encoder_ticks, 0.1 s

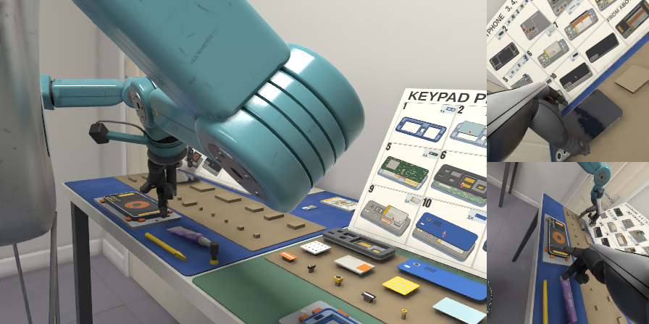R joints 44 34 -79 125 -155 65 -148, 320 -15 41, 0 0 -100, 57 82 0, 0, tips 51 87 90, 15 60 127, 6 43 74. L joints 29 45 -29 92 34 -58 26, 542 350 37, 1 0 -100, -100 -1 -1, 57, tips 15 2 125, 15 -96 126, 6 -43 74. Torso joints 336. Base. Camera 33 -585 252, 62 77 -19, 78 -62 4
2549,2432,1144,3471,283,2784,367,0,51,87,90,15,60,127,6,43,74,2382,2565,1713,3093,2438,1384,2346,57,15,2,125,15,-96,126,6,-43,74,336,0,0,2048

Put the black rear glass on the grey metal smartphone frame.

2549,2432,1144,3471,283,2784,367,0,29,43,79,11,56,126,6,43,74,2372,2556,1709,3074,2427,1407,2343,57,15,2,125,15,-96,126,6,-43,74,336,0,0,2048
